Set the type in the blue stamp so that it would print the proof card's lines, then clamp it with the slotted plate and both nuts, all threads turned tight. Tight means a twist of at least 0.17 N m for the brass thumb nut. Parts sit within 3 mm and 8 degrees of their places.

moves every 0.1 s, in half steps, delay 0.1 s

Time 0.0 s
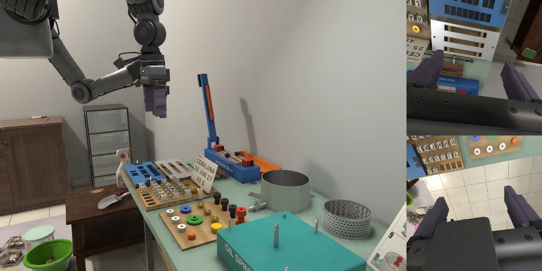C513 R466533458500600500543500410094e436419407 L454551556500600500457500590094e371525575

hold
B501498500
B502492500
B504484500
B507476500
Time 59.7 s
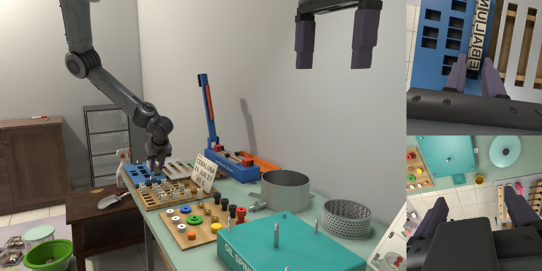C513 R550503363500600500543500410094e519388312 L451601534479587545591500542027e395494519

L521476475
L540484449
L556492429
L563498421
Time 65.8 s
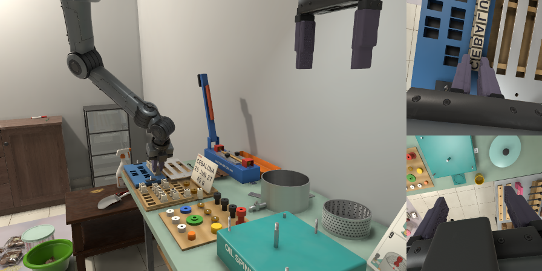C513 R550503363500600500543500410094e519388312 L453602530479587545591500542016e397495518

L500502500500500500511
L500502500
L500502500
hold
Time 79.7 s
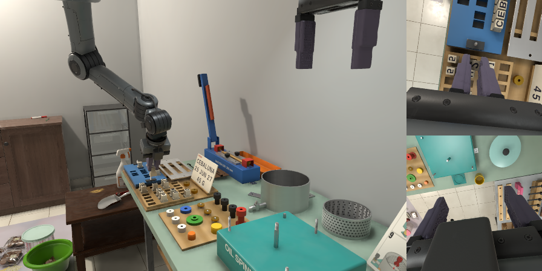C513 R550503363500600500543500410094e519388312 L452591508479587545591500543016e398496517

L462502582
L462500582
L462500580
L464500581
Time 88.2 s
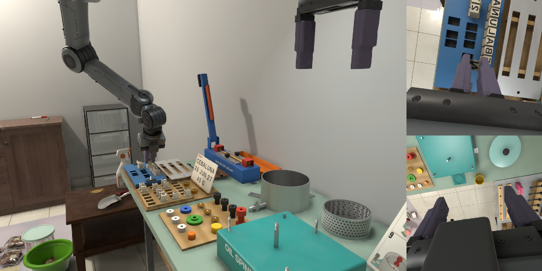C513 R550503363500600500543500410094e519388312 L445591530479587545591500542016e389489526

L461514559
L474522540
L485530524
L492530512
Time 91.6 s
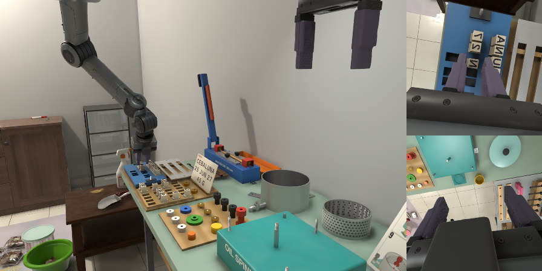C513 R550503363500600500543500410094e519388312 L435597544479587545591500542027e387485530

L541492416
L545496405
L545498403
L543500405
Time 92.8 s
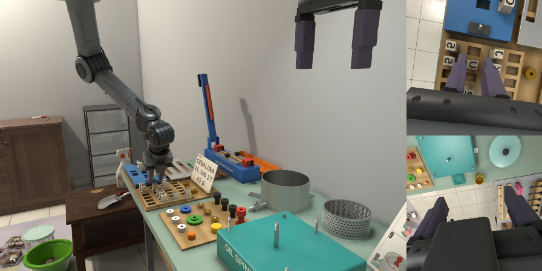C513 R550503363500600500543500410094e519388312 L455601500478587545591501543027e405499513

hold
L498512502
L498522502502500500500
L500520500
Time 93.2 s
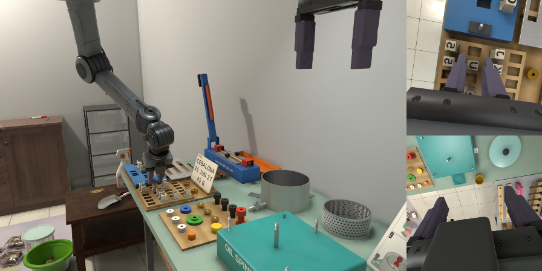C513 R550503363500600500543500410094e519388312 L455603501479587545590500543027e407499512

L502514498
L500508500
hold
hold
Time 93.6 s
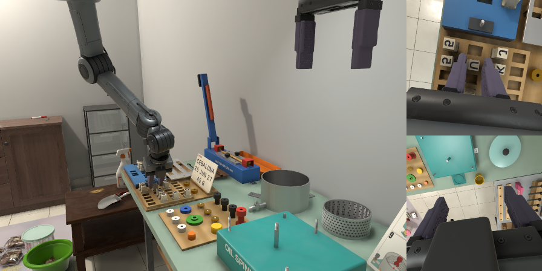C513 R550503363500600500543500410094e519388312 L455605501479586546590500543027e408500512

L500500500500500500483
hold
hold
hold
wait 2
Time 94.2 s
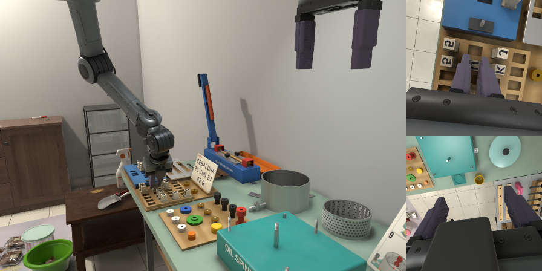C513 R550503363500600500543500410094e519388312 L455605501479586546590500543016e408500512

L500498500
L500488500
L500476500
L500462500
L498452502
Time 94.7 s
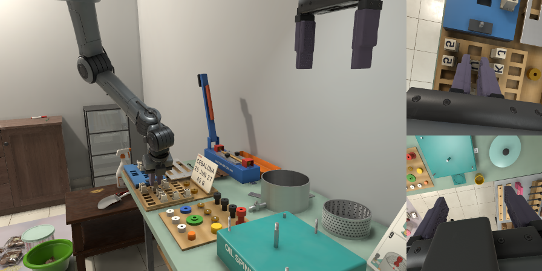C513 R550503363500600500543500410094e519388312 L455603500479586545590500543016e407499512

L493452514
L486460530500498500500
L475474554
L465488575
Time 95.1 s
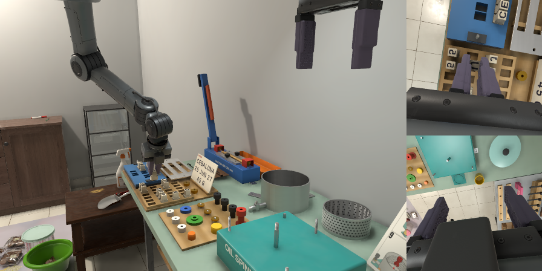C513 R550503363500600500543500410094e519388312 L454593504479587545590500543016e399497516

L462496584
L462500584
L461500584
L462502582
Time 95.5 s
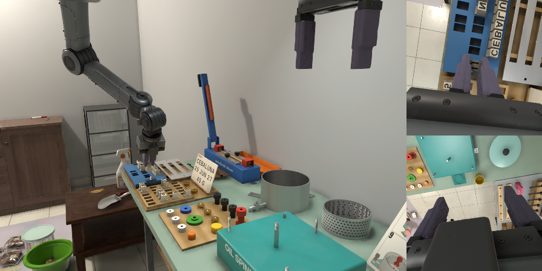C513 R550503363500600500543500410094e519388312 L446591521478587545590500543016e390491523

L466506573
L472512561
L480522543
L491530524
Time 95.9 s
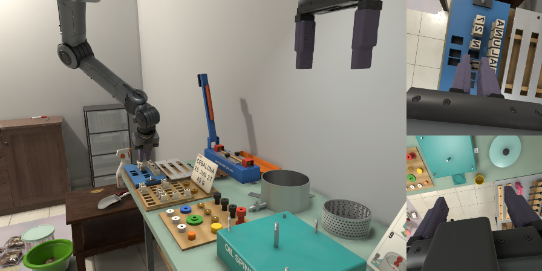C513 R550503363500600500543500410094e519388312 L438593538478587545590500543016e385485529

L496530511
L499522504
L498512500
L500504500
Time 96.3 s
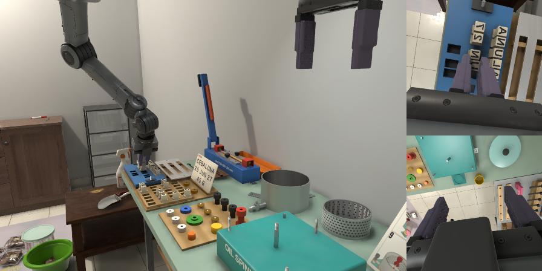C513 R550503363500600500543500410094e519388312 L437599541478587545590500543016e388486529

hold
hold
hold
L500504498
L500508498500502500500
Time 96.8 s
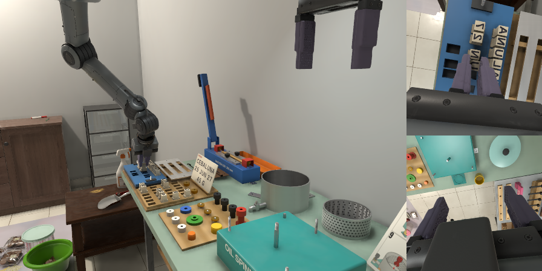C513 R550503363500600500543500410094e519388312 L437599541478587545590500543016e388486529

L500510500
L500510502
L500508500
L500506498
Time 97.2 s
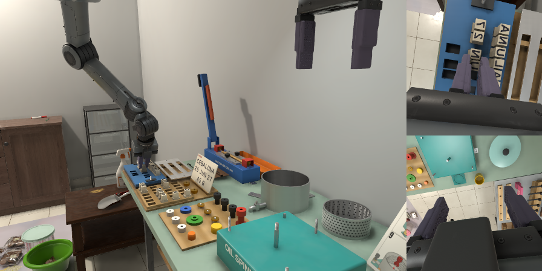C513 R550503363500600500543500410094e519388312 L437601541479587545591500542016e389487529

L500506500
L500504500500500500511
L500502500
hold
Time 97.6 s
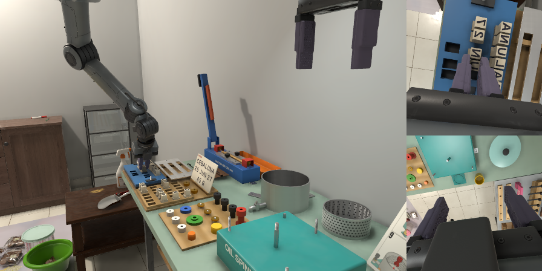C513 R550503363500600500543500410094e519388312 L437602541479587545590500543016e390487528

hold
hold
hold
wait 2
L500484500
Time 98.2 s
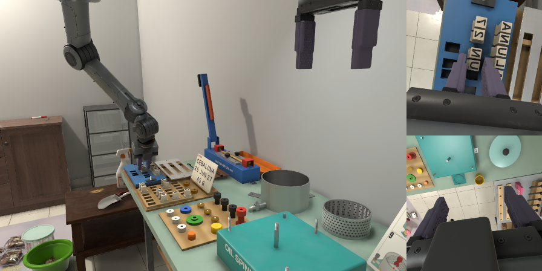C513 R550503363500600500543500410094e519388312 L437602541479587545590500543027e390487528

L502470498
L507470492
L518476480
L534484460
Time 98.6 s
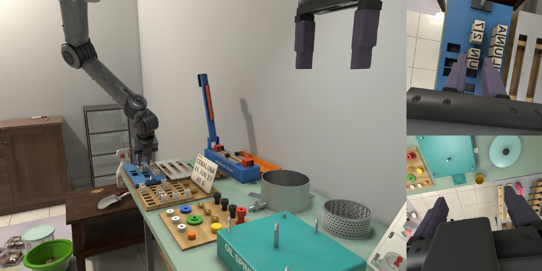C513 R550503363500600500543500410094e519388312 L437598540479587545591500542027e387486529

L549492443
L555496433
L554498435
L554500437
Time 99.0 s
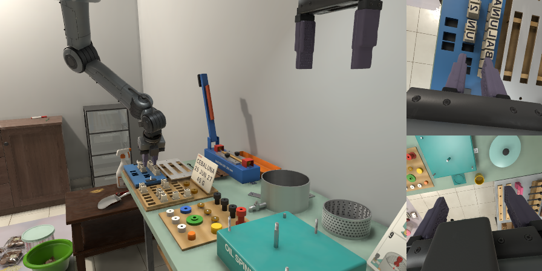C513 R550503363500600500543500410094e519388312 L447595529479587545591500542027e392491524

L554504437
L547514443
L538526455
L525526472
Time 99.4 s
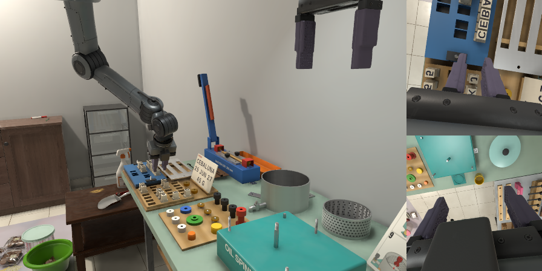C513 R550503363500600500543500410094e519388312 L459597514479587545590500543027e405497516

L513520485
L503512495
L502504498
hold
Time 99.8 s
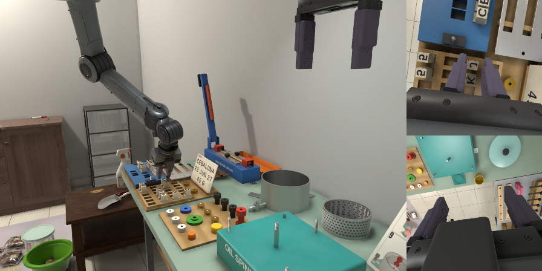C513 R550503363500600500543500410094e519388312 L462601511479587545590500543027e408498514

hold
L500510500
L500522500
L500522500
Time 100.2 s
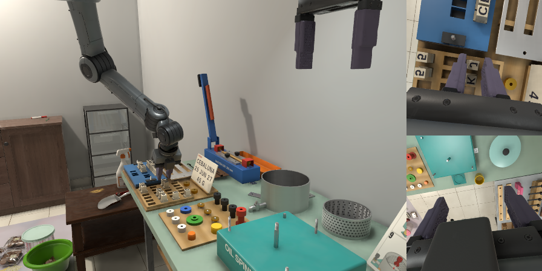C513 R550503363500600500543500410094e519388312 L462603511479587545591500542027e409499514

L500514500
L500506500
hold
hold
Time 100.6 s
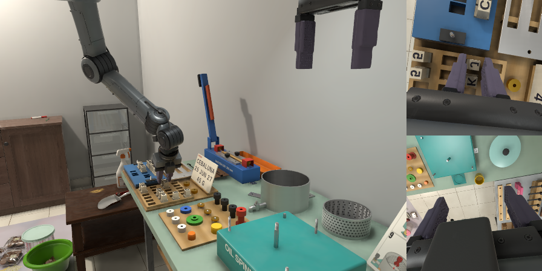C513 R550503363500600500543500410094e519388312 L462605511479587545590500543027e411499513

L500500500500500500483
hold
hold
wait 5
L500494500
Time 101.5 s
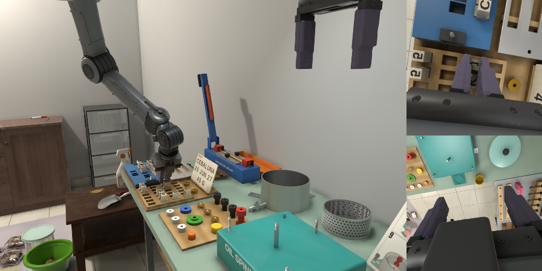C513 R550503363500600500543500410094e519388312 L462605511479587545590500543016e411499513

L500484500
L498470500
L498456502
L493450508
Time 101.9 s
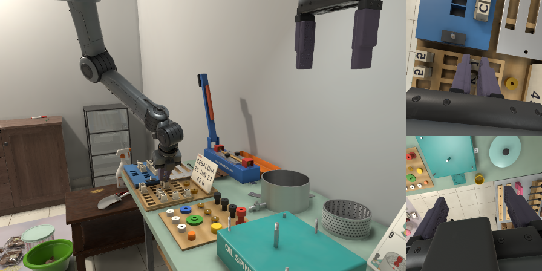C513 R550503363500600500543500410094e519388312 L462602511479587545591500542016e408498514

L487454517
L471468535
L450482555
L438492566
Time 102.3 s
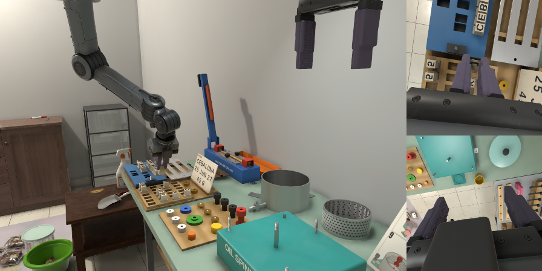C513 R550503363500600500543500410094e519388312 L459592515479587545591500542016e400496518

L437498571
L442504565
L450510555
L462518541
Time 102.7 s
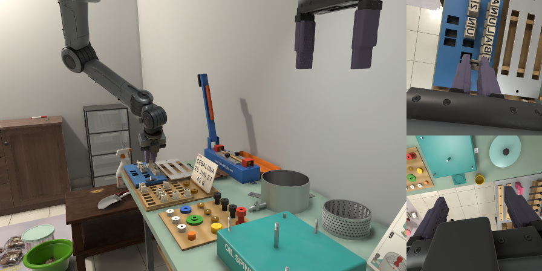C513 R550503363500600500543500410094e519388312 L444592531479587545591500543016e387488526

L475528528
L487530515
L495526507
L498518500
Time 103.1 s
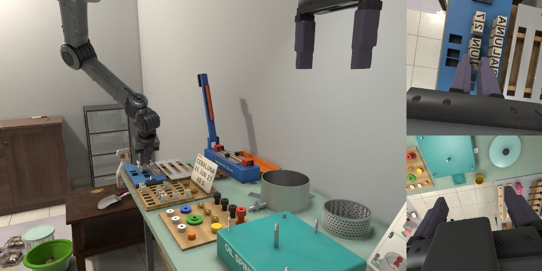C513 R550503363500600500543500410094e519388312 L439597536479587545590500543016e388487528

hold
hold
hold
L500502502
L500506500
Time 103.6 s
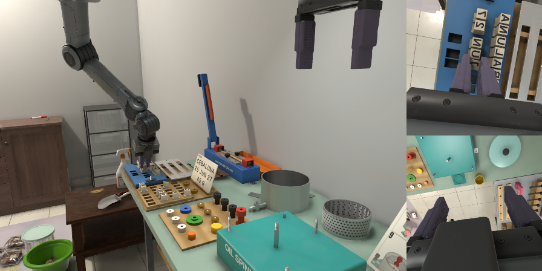C513 R550503363500600500543500410094e519388312 L439599536479587545590500543016e389488528

L502510500
L502510498
L500508500
L500508500
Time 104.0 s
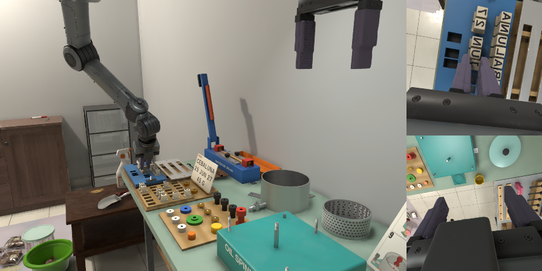C513 R550503363500600500543500410094e519388312 L439601536479587545590500543016e390488527

L500506500
L500504500
L500502500500500500511
L500502500
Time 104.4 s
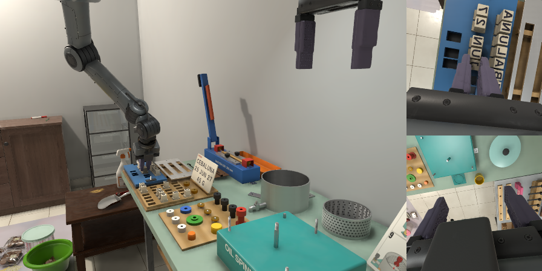C513 R550503363500600500543500410094e519388312 L439602536479587545590500543016e391489527

hold
hold
hold
hold
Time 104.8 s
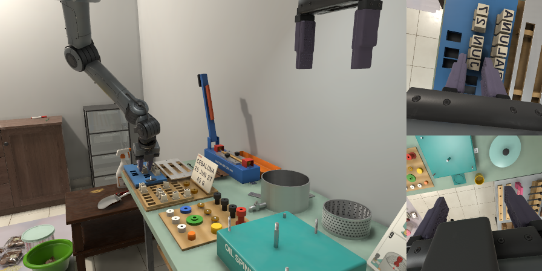C513 R550503363500600500543500410094e519388312 L439602536479587545590500543027e391489527

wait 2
L500484500
L500470498
L501470485
L503476467
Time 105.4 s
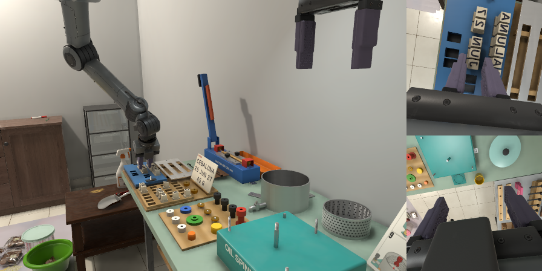C513 R550503363500600500543500410094e519388312 L439599536479587545591500543027e389488528

L507484437
L510492414
L514496403
L512502403
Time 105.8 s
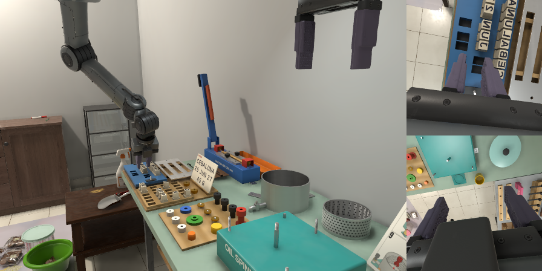C513 R550503363500600500543500410094e519388312 L440595524479587545591500542027e389489525

L508514414
L508526431
L507526456
L504520479
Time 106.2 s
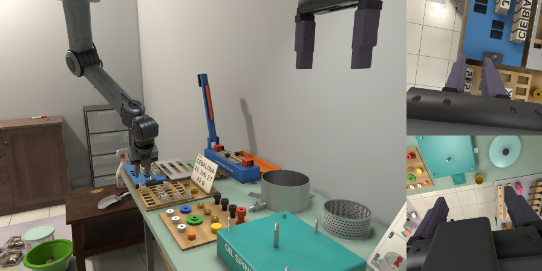C513 R550503363500600500543500410094e519388312 L443598505479587545591500543027e395494519

L501512494
hold
hold
hold
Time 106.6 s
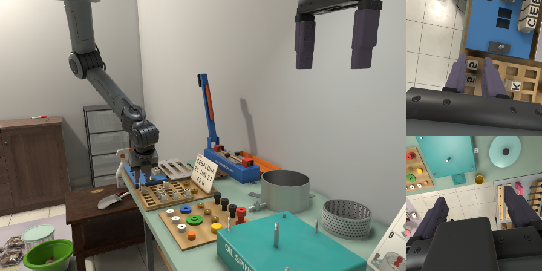C513 R550503363500600500543500410094e519388312 L443601502479587545590500543027e398496517

L500510500
L500520500
L500522500
L500516500
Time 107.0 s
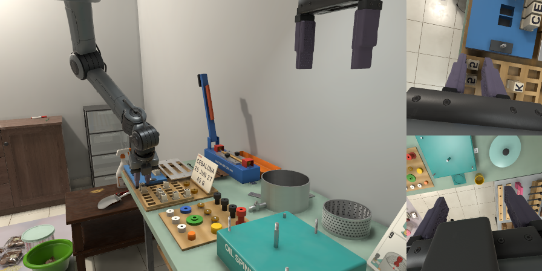C513 R550503363500600500543500410094e519388312 L443604502479587545590500543027e399496517

hold
L500502500
L500500500498500500483
hold
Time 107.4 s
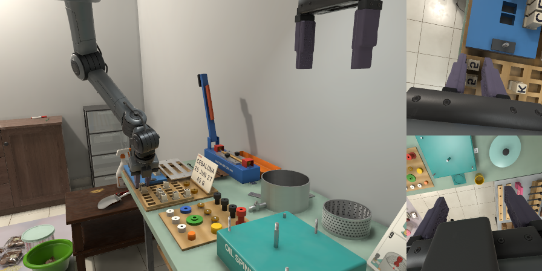C513 R550503363500600500543500410094e519388312 L443605502479587545590500543027e400497516

hold
hold
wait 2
L500498500
L500488500
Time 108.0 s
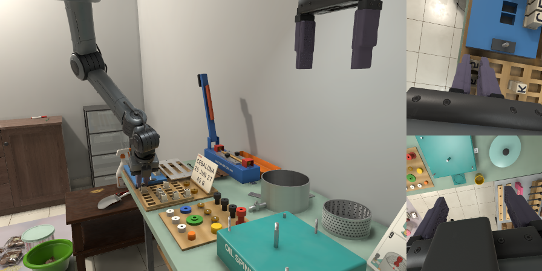C513 R550503363500600500543500410094e519388312 L443605502479587545590500543016e400497516

L498476500
L498462502
L501452504
L500452510
